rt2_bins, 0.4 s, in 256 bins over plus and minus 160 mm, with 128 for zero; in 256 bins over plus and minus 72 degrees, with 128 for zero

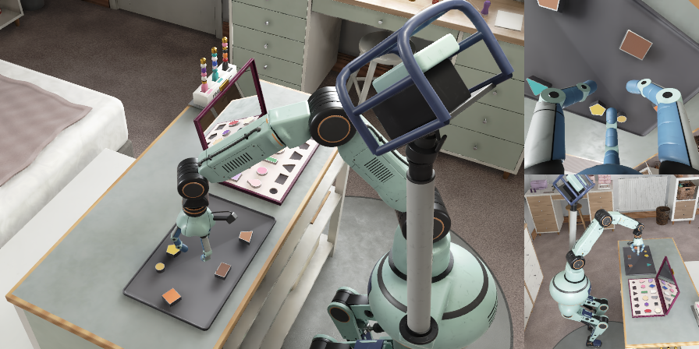R 459 248 66, 1 -1 -100, 4 100 -1, 49, tips 0 -33 147, 29 16 146, -28 16 147. Base. Camera -97 1076 1272, 30 -66 -69, -90 -44 2

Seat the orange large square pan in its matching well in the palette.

0 130 209 123 128 128 115 166 128 128 128 128 128 128 128 128 128 128 128 128
